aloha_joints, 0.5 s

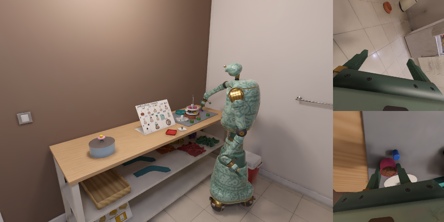R joints 78 78 -109 75 108 -42 9, 436 -595 897, 34 -2 -94, 6 100 0, 43. L joints -15 2 4 46 12 -94 61, -77 325 589, -75 26 -60, -18 80 57, 110. Torso joints 406. Base. Camera 128 1799 1621, 31 -90 -30, -95 -32 0
[-0.256, 0.029, 0.064, 0.808, 0.209, -1.636, 1.067, 1.00, 1.368, 1.368, -1.907, 1.312, 1.880, -0.729, 0.157, 0.39, 0.406, 0.000, 0.000, 0.000]

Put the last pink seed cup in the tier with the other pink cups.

[-0.255, 0.029, 0.064, 0.808, 0.209, -1.636, 1.067, 1.00, 1.427, 1.380, -1.832, 1.319, 1.983, -0.893, -0.026, 0.35, 0.406, 0.000, 0.000, 0.000]
